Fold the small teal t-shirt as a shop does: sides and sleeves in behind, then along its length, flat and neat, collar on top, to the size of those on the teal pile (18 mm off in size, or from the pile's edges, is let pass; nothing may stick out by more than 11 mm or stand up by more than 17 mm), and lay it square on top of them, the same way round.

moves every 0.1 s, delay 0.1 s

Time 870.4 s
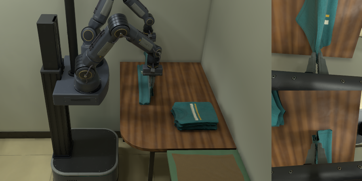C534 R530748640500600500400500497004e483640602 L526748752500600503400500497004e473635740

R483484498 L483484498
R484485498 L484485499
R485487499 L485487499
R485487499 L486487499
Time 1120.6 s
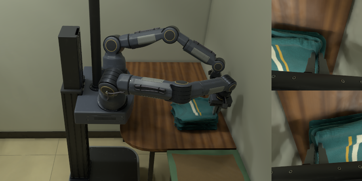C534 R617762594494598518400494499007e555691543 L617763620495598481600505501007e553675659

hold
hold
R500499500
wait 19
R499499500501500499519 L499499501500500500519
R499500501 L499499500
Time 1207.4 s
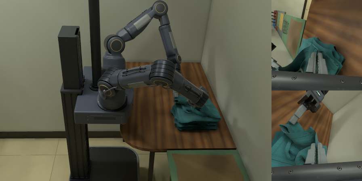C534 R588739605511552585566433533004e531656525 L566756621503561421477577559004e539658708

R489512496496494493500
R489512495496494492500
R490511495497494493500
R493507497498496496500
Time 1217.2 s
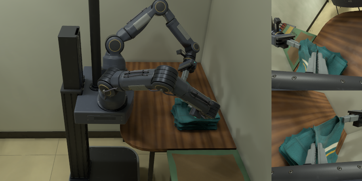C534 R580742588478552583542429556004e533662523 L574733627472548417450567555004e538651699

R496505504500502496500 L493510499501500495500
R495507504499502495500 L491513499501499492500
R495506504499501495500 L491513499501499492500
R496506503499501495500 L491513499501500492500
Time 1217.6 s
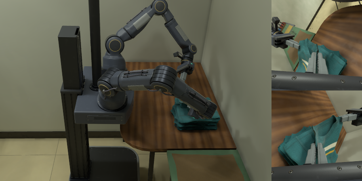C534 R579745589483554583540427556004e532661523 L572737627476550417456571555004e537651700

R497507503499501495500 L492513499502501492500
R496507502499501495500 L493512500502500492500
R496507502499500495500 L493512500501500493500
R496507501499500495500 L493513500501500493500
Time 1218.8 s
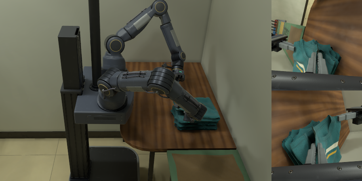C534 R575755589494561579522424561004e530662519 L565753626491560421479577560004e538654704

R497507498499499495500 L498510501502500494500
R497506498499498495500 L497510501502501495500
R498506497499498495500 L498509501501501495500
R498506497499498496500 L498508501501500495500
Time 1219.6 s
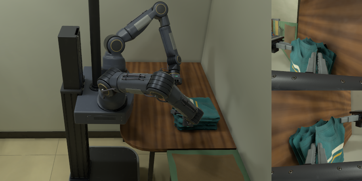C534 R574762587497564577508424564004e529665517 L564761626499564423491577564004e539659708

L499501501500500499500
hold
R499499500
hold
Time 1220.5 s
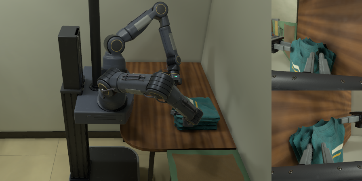C534 R574761587498564577507423564022e529666516 L564761626500564423492576564012e539660709

R499494504 L500495497
R499495504 L499495497
hold
R499499501499499499500 L499498500500500499500
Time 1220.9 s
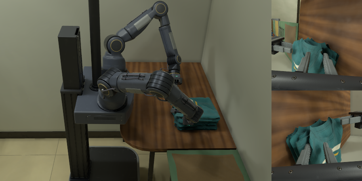C534 R574760589498564577507423564033e529664517 L564760624500564423492576564032e539658707

R498499499497497496500 L499499502502501496500
R498498498496495493500 L498499503504502494500
R498498496494496494500 L498499504506502496500
R499498495493498497500 L499499505507501499500
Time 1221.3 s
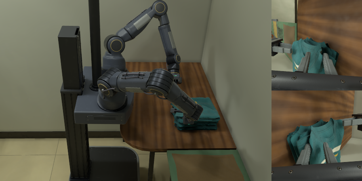C534 R574759588498567574499426567033e528663518 L564759625502567426497574567032e538657708

R500499494493500499500 L499499507508501500500
R500500493493500500500 L498499508508500500500
R499500492493500500500 L498499509507500500500
R500499490493500499500 L498500510507500501500
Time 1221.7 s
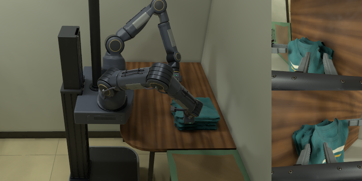C534 R574759585498575567498433575033e528658521 L564759628502575433498567575032e536650701

R500498488493500499500 L499499512507500501500
R500497487492500499500 L499497513508500500500
R500494489491500500500 L499493512508500500500
R501490490490500500500 L499490512509500500500
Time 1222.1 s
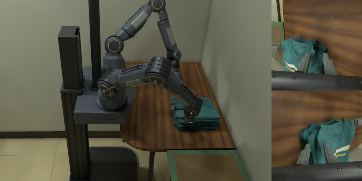C534 R574759580499581558497442581033e527653524 L564759633502581442498558581032e534645696

R501488491490500499500 L499488511510500501500
R501487492490500499500 L500488510510500501500
R501487493491500499500 L500488507510500501500
R502486493491500499500 L502487507510500500500
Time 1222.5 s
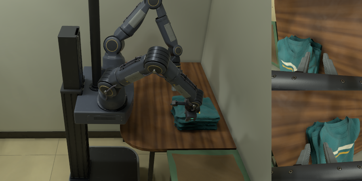C534 R575754576499589546497454589033e525645531 L564754637501588453497547588032e528637687

R501486493490500499500 L502486506510500500500
R501485494490500500500 L503485506510500500500
R501485495490500500500 L503485506509500501500
R502484495490500499500 L504485505510500501500
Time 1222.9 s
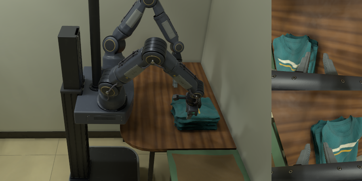C534 R575748573499594534497466594033e522639537 L566748639501594466498534594032e522631677

R501485495490500499500 L506485505510500501500
R501485495491500499500 L506485504510500501500
R501484496491500500500 L507484505509500500500
R501483496490500500500 L508483504509500500500
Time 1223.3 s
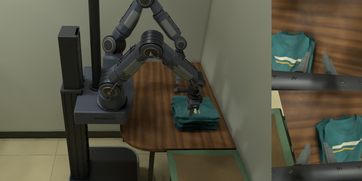C534 R576742571500598520497480598033e519634543 L569742641500598480497520598032e517628669

R501482497490500499500 L509483504510500501500
R501482497490500499500 L510483503510500501500
R501482497491500499500 L511483503510500500500
R501483498491500499500 L510484502509500500500e498502482
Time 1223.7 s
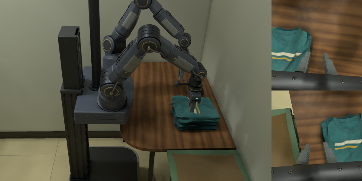C534 R577735569500600506497494600033e516630548 L573735642500600493497507600032e514627662

R500489499 L506490501e500502487
R500496500498500500500 L501496501
L499499501
R499500501
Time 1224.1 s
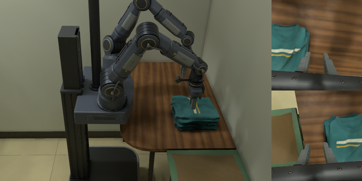C534 R578731569501600500497500600033e515628550 L576731643500600500497500600032e513627657

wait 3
R498500501
hold
hold
R499499501500500500508 L499500500500500500508
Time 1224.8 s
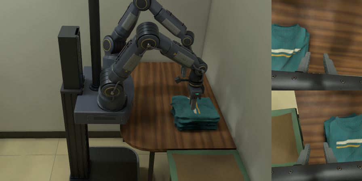C534 R577732569501600500497500600033e515628550 L575731643500600500497500600032e513627657

R499500501501500500500 L498501500499500500500
R498502501502500500500 L498502500498500500500
R497505502505500501500 L497505499495500500500
R497507503507500501500 L496507498493500499500
R497509504510500500500 L494510497490500499500
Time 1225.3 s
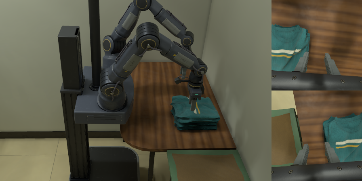C534 R577733569500600503497497600041e515629549 L575733642500600496497504600040e514627659

R496512505512500500500 L493512496488500499500
R495514505514500501500 L492514496486500499500
R495514506514500501500 L493514495485500499500
R495514506514500501500 L492515495485500499500
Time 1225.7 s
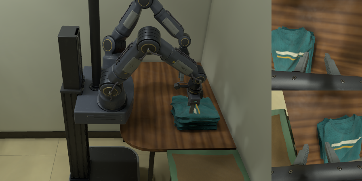C534 R576738571500598520497480598041e516631544 L573738640501598480497520598040e516627667

R495515506515500501500 L492515495485500499500
R495515506515500501500 L492515496486501499500
R495515505515500501500 L492515496486500499500
R495514506514500501500 L492515495485500499500
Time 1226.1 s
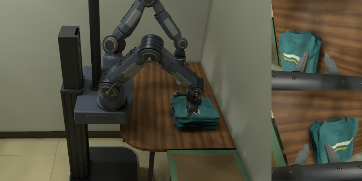C534 R574744573499592540498460592041e519637536 L570744638501592460498540592040e522630678

R495515505515500501500 L491515495485500499500
R495515506515500501500 L492515495485500499500
R495515505515500501500 L492515495485500499500
R495514506514500501500 L492514495486500499500
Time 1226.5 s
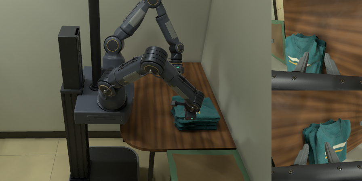C534 R573751576498581558498442581041e522645527 L567751636501582442498558582040e528638692

R496513505513500501500 L493513496487500499500
R496511504511500500500 L494511496489500499500
R497509503509500500500 L495509497491500499500
R497506503506500500500 L496505498493500499500
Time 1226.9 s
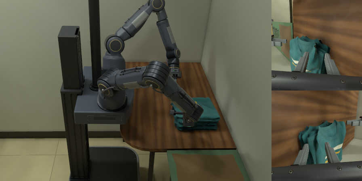C534 R571756578498569572498428569041e524656519 L564757635502569428498572569040e533649705

R498503502503500501500 L497503500
L498501500498500500500
hold
hold
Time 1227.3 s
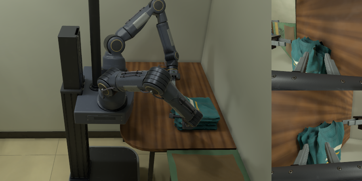C534 R571758579498565576499424564041e525660516 L563759634502564424499576564040e535654710

hold
R499502502501500499500 L499501498
R499504505 L499503496
R499504506 L499504494
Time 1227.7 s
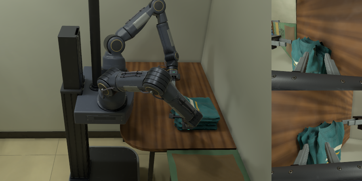C534 R571759579498564577498423564041e525661516 L563759633502564423498577564040e535654710

R499503506 L499503494
R499502506 L499502494
R499502506 L499501493
R499501507 L499501493
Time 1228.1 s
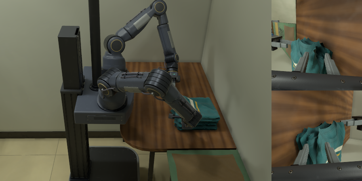C534 R571760581498564577498423564041e526662516 L563761631502564423498577564040e537656709

R499500507 L499500493
R499500507 L500500494
R499500507500500500497 L500500494
R499500507 L500500494e504499492
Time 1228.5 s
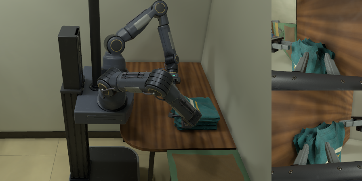C534 R571761584498564577498423564041e527663517 L563761628502564423498577564040e538657708

R499500507 L499500494500500500497e504499492
R498500507 L499500493e503501495
R498500507 L499500493e503502497
R498500507 L499500494e503502497
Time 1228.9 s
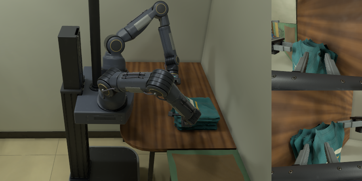C534 R571761587498564577498423564037e528663517 L563761625502564423498577564040e539657706

R499500507 L500500494e503502497
R499500506 Le502502498
hold
hold
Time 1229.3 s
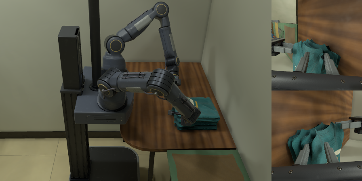C534 R571761589498564577498423564037e529663518 L563761623502564423498577564037e540658705

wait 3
R499502499500500500491 L499501501500500500491
R499504498499501500483 L499502503500500500483
R499505497 L499503504
R499506496500500499476 L499504504500500500476
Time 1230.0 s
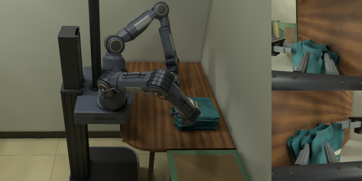C534 R571762589498564577499423564036e529663518 L563762623502564423498577564036e540658705

R499507495 L499504503
R500504497500500500490 L499503503500500500494
R499503497499500500494 L498503504500500500494
R499503498 L499503504
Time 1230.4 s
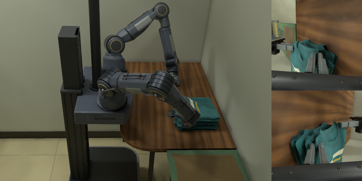C534 R571764587498564577498423564008e529665517 L563763625502564423498577564004e540660706

R499502498500500500500
hold
L499500500
hold
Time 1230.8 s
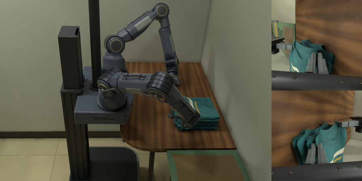C534 R571764587498564577498423564004e530666517 L563764626502564423498577564004e541660706

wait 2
R499500499 L499498500
R499498499 L500497500
R499496499 L500495500
R499494500 L501493501
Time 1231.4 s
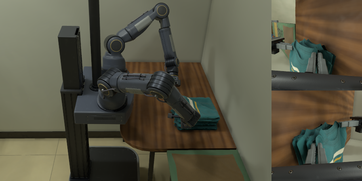C534 R571764587498564577498423564004e529665517 L563764625502564423498577564004e541660706

R499492500 L501492501
R499492500 L501492501
R499492500 L501492500
R499492501 L500493500
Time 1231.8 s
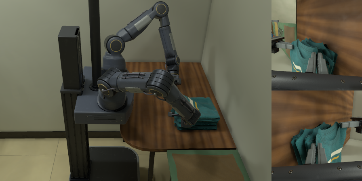C534 R571762586498564577498423564004e528663517 L564761626502564424498576564004e539657705

R499493501 L500494500
L500496501
R500498500
hold
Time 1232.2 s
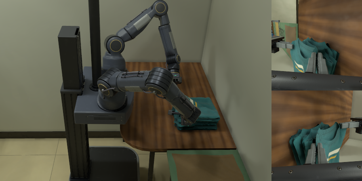C534 R571759587498564577498423564004e527661518 L564759626502564424498576564004e538655704

hold
hold
hold
L499499500
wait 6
L502500501
R500499501 L505500501
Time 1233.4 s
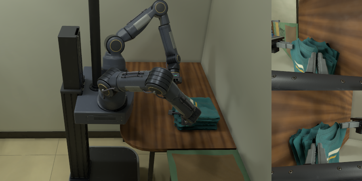C534 R571759587498564577498423564004e527661518 L565759626502564423498577564004e538655704

R501499501 L506500501
L505500501
R500499500 L505501501
R501499500 L505501501
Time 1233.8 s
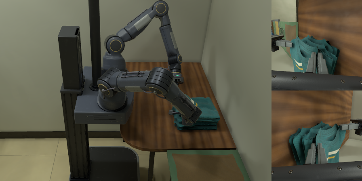C534 R572759587498564577498423564004e528661518 L567759626502564423498577564004e539656703

L504502500
R501500501 L503503500
L503505500
L503506501
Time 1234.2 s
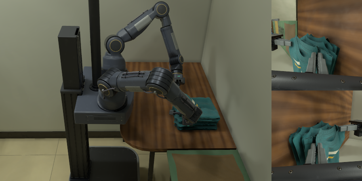C534 R573759587498564577498423564004e528662518 L569761626502564424498577564004e540657703

R500499500
L500501501
hold
hold
hold
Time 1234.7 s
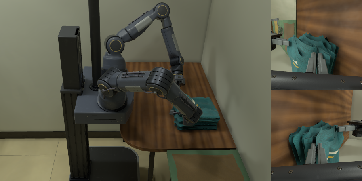C534 R573759587498564577498423564004e528662518 L570762626502564423498577564004e541658703

L499500500
L499501500
L499502500
hold
L499501500
L499502500
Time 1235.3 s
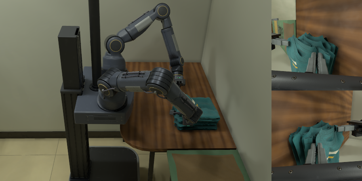C534 R573759587498564577498423564004e528662518 L570763626502564423498577564004e542659703

L499502501
L500502501
L499502501
L499499500
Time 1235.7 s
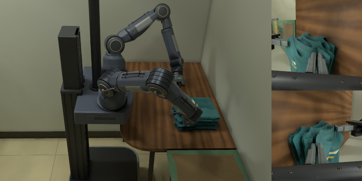C534 R573759587498564577498423564004e528662518 L570764626502564423498577564004e542660703

hold
hold
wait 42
L499501500
hold
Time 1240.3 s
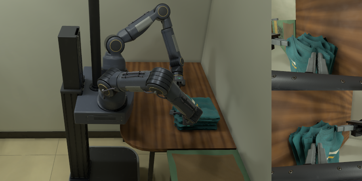C534 R573759587498564577498423564004e528662518 L570764626502564423498577564004e542660703

hold
L500500499
L500501497
L499501497
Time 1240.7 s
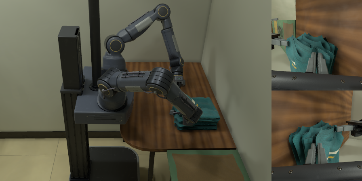C534 R573759587498564577498423564004e528662518 L570764625502564423498577564004e542660703

L499500497
L499500497
L499500497
hold
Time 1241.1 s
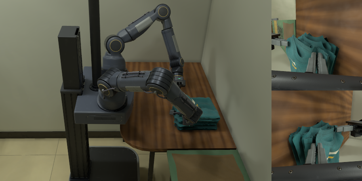C534 R573759587498564577498423564004e528662518 L570764624502564423498577564004e542660702

L499498499
L499495499
L499492499
L499491500
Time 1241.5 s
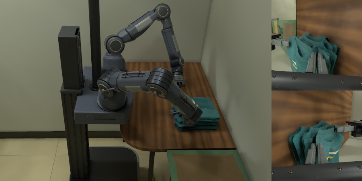C534 R573759587498564577498423564004e528662518 L570763624502564423498577564004e542660702

R499497500500500502500 L498491501500500502500
R499495500500500504500 L497492502499500504500
R500494500500500505500 L497492503499500505500
R500494501501500506500 L497492503499500505500
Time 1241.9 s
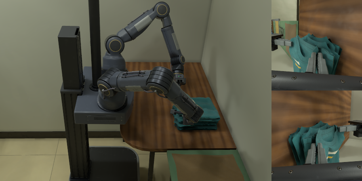C534 R573758586496564577501423564004e529661519 L570759624499564423495577564004e541656701

R500495501501500505500 L496492502499500504500
R500495500500500505500 L496492502499500505500
R499494500500500505500 L496492502499500505500
R499494500500500505500 L497492502499500505500
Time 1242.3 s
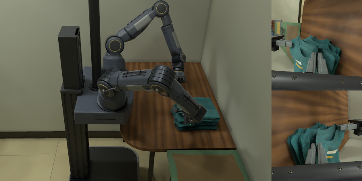C534 R573756586491563577507423563004e530661521 L569756625495563423490577563004e540654699

R499494500501500505500 L497493502498500505500
R500495500501500505500 L497493503498500505500
R500495500501500506500 L497492503499500505500
R500495501500500505500 L497492502499500504500
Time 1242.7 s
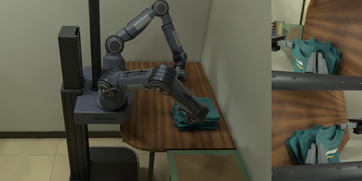C534 R573754586486561578513423562004e531660522 L568753626490561421484577562004e539652698

R499496501500500503500 L497495501499500503500
R499498500
hold
hold
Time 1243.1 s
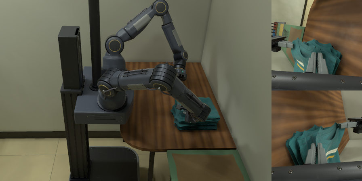C534 R573753586484560578516423562004e532660523 L567752626488560421481577561004e538651698

hold
hold
R498502500502501498500 L497503501499499497500
R497505500503501496500 L496506502497499495500
R497507500504501495500 L495508502496499494500
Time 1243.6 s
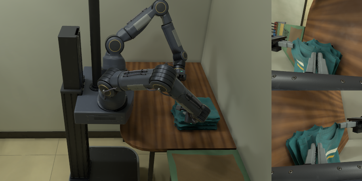C534 R573754586485559579515422561004e532661522 L567753627490560420483578560004e538652699

R497507500504501494500 L496508502496499494500
R497507500505501494500 L496508502497499494500
R497506500504501495500 L496507502497499494500
R498505500504501496500 L496506501497500495500
